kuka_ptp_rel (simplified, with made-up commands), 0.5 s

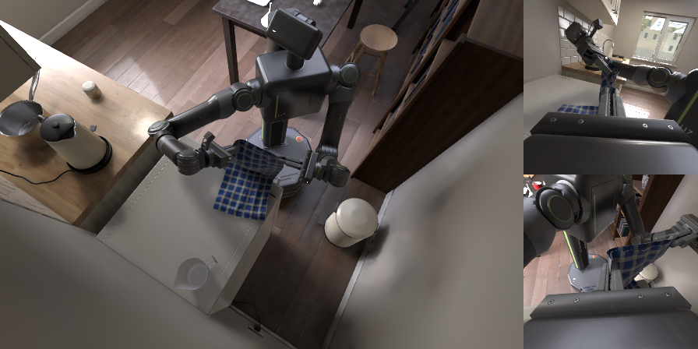R joints 31 82 107 155 -102 104, 333 -312 213, -36 78 -51, 83 52 20, 2. L joints 55 -18 88 92 -98 146, 426 -156 219, -54 -84 0, -84 54 8, 3. Torso joints 545. Camera 836 -354 1103, -38 11 -92, 25 97 1

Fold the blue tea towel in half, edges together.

R: PTP_REL {A1 -6.45, A2 -5.63, A3 -11.22, A4 0.49, A5 0.09, A6 1.19}
R: GRIP(0.0)
L: PTP_REL {A1 2.02, A2 0.22, A3 -9.79, A4 -4.97, A5 3.00, A6 1.03}
L: GRIP(0.0)
